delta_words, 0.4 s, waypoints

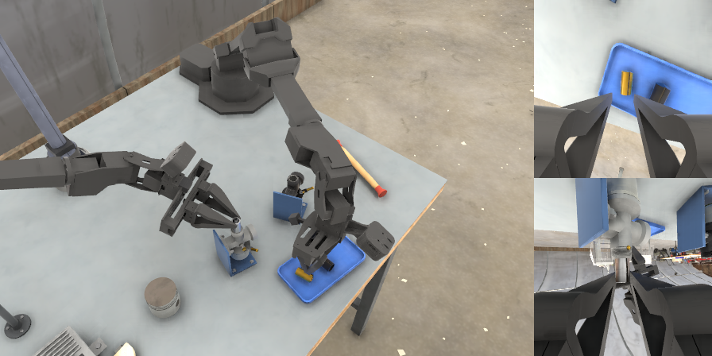R -67 625 449, 89 32 -33, 34 2 94, 15. L 76 697 397, -12 97 -20, 53 24 81, 25. Camera 748, -1 75 66, 100 1 0

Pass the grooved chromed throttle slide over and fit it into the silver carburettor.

R down 4 tipaway 1 close 10 L right 0
